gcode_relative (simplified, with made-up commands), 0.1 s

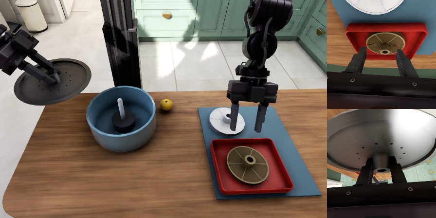R 431 -115 170, 5 64 -77, -100 8 0, 29. L 560 407 92, 54 -6 -84, 12 99 1, 55. Base. Camera 886 164 530, -67 4 -74, 4 100 2

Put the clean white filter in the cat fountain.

T1 G91 G1 X-0.3 Y0.3 Z0.1 A0.0 B0.0 C0.0 S0.6
T2 G91 G1 X-21.5 Y-2.3 Z-0.5
